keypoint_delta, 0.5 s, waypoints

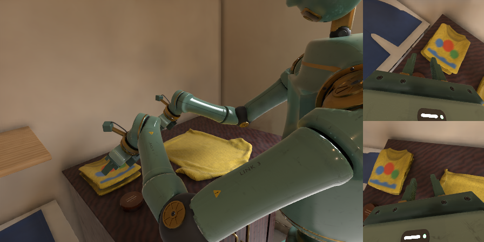R -147 352 832, -67 70 26, 36 0 93, 36. L -248 352 569, -68 69 25, 35 0 94, 37. Base. Camera 487, -2 35 94, 100 6 0

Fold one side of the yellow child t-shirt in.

R495503508510505516508506496 L522492519511519474533526494 B500500500
